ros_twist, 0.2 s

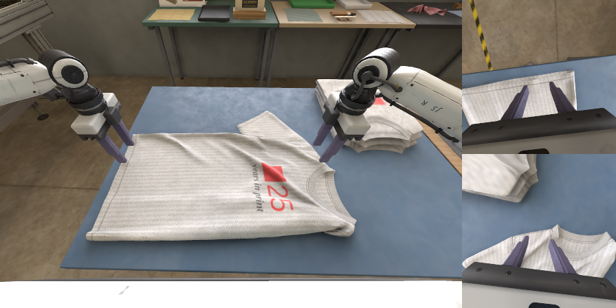R 490 -282 49, 1 1 -100, -100 -1 -1, 55. L 493 332 45, 0 0 -100, 100 0 0, 56. Base. Head 0 53. Camera 144 0 484, 61 0 -80, 0 -100 0

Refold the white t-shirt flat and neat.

right_twist: {linear: {x: 0.016, y: 0.009, z: -0.025}, angular: {x: -0.04, y: 0.04, z: -0.04}}
right_gripper: {position: 0.055}
left_twist: {linear: {x: 0.017, y: -0.005, z: -0.025}, angular: {x: 0.00, y: 0.00, z: 0.00}}
left_gripper: {position: 0.056}
cmd_vel: {linear: {x: 0.000, y: 0.000}, angular: {z: 0.00}}
head: {pan: 0.00, tilt: 0.00}
